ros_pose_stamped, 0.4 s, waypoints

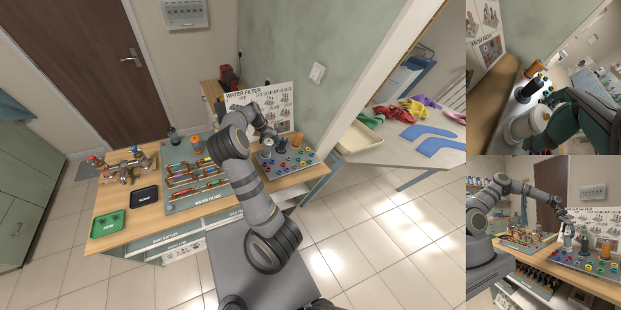R 471 -213 970, 0 1 -100, -42 -91 -1, 61, tips 12 3 104, 17 76 105, 4 76 106. Base. Head -19 51. Camera 12 134 1543, 60 -20 -78, -32 -95 0
pose: {position: {x: 0.4714, y: -0.2134, z: 0.9695}, orientation: {x: -0.977, y: 0.213, z: -0.002, w: 0.004}}
gripper: {position: 0.0609}
thumb: {thumb_x: 0.0123, thumb_y: 0.0026, thumb_z: 0.1043}
index: {index_x: 0.0174, index_y: 0.0761, index_z: 0.1054}
middle: {middle_x: 0.0036, middle_y: 0.0762, middle_z: 0.1056}
base: {forward: 0.0000, left: 0.0000, turn_left: 0.000}
head: {pan: -0.330, tilt: 0.890}

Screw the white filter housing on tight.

pose: {position: {x: 0.4697, y: -0.2120, z: 0.9684}, orientation: {x: -0.964, y: -0.264, z: 0.002, w: 0.003}}
gripper: {position: 0.0596}
thumb: {thumb_x: 0.0123, thumb_y: 0.0034, thumb_z: 0.1042}
index: {index_x: 0.0173, index_y: 0.0763, index_z: 0.1054}
middle: {middle_x: 0.0037, middle_y: 0.0763, middle_z: 0.1056}
